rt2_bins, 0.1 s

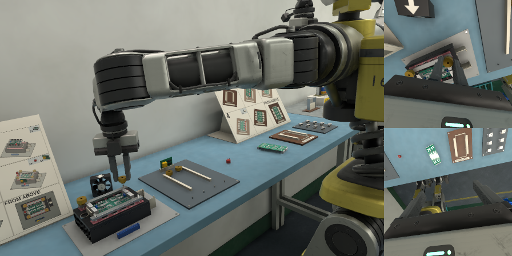R 298 -286 362, 0 0 -100, 0 -100 0, 110. L 448 398 93, 0 0 -100, -61 -79 0, 23. Base. Camera -232 709 428, 73 -62 -28, -66 -75 -7

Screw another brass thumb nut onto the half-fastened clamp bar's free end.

0 128 128 128 128 128 128 0 128 128 128 128 128 128 229 128 128 128
